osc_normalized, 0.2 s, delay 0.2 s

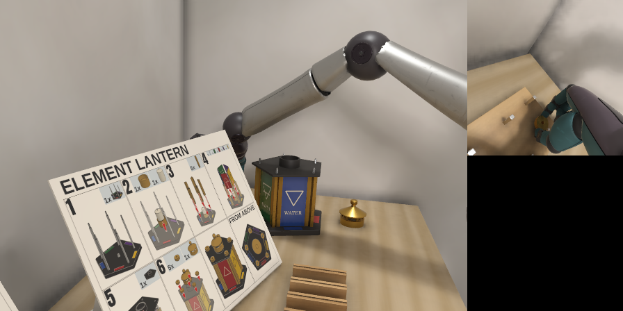R 694 -327 830, 0 0 -100, 33 -94 0, 9, tips 15 30 124, 15 63 125, 6 44 66, -10 40 58, -21 40 53. Base. Camera 432 821 1255, 20 -94 -26, -98 -21 3

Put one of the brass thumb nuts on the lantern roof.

[-0.004, 0.007, 0.143, 0.001, 0.002, 0.014, 1.00, 0.000, 0.000, 0.000, 0.000, 0.000, 0.000, 0.000, 0.000, 0.000, 0.000, 0.000, 0.000, 0.000, 0.000, 0.000, 0.000, 0.000, 0.000]
